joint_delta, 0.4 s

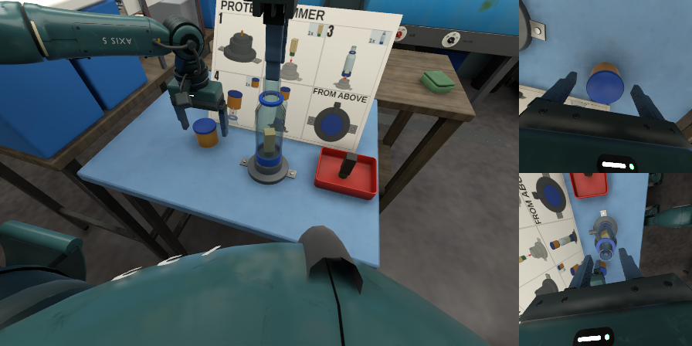R joints 137 -8 -122 65 -31 84 143, 441 76 1015, -1 0 -100, -100 -4 1, 47. L joints 106 47 -114 93 -80 77 -138, 498 261 805, 0 1 -100, 0 100 1, 98. Torso joints 250. Base. Head 14 51. Camera 103 18 1171, 61 15 -78, 24 -97 0

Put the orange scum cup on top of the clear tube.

R513619472571465506442500 L471499493498480471504500
